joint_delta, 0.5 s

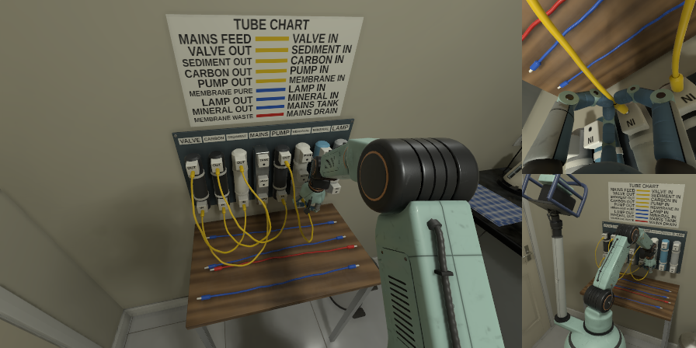R joints 8 33 89 8 34 -42, 609 -70 961, 30 2 -95, 84 47 28, 1, tips 0 -2 131, 12 9 132, -8 4 131. Torso joints 281. Base. Head -8 36. Camera 58 198 1547, 80 -11 -59, -14 -99 0

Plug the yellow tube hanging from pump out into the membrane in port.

R495542421490535516525t500524475i469480464m528484465 B500500500 E500500
